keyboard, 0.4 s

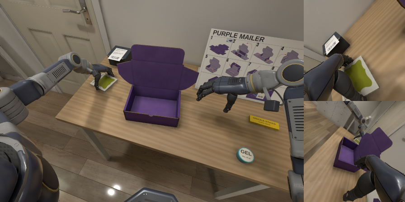R 224 438 329, -12 99 6, -88 -14 45, 89, tips 15 -5 125, 21 99 125, 4 99 125, -12 100 122, -28 100 105. L -264 592 600, 1 100 2, -54 2 -84, 96, tips 15 14 121, 21 -106 124, 4 -106 124, -12 -106 121, -28 -102 103. Base. Head 12 52. Camera 1385, 0 79 61, 100 0 0

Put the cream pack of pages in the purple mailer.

R> x1 L> d2 r74 s3 x6 index 0 1 1 middle 0 1 0 ring 0 1 0 little -1 1 0
